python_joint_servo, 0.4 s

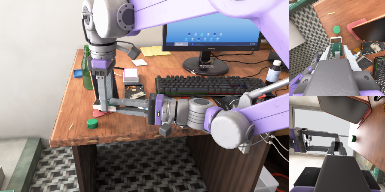R joints -32 73 127 94 41 -10, 580 411 85, 30 95 0, 0 0 -100, 14. L joints 22 49 101 3 83 51, 585 431 96, 0 0 -100, 96 -29 0, 44. Torso joints 288. Camera 7 416 437, 86 -14 -49, -15 -99 1
right.servo_j([-0.558, 1.268, 2.222, 1.634, 0.714, -0.176])
right.gripper.move(0.014)
left.servo_j([0.390, 0.847, 1.763, 0.051, 1.443, 0.882])
left.gripper.move(0.044)
torso.move(0.288)

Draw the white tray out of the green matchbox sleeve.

right.gripper.move(0.012)
left.servo_j([0.425, 0.922, 1.710, 0.058, 1.442, 0.845])
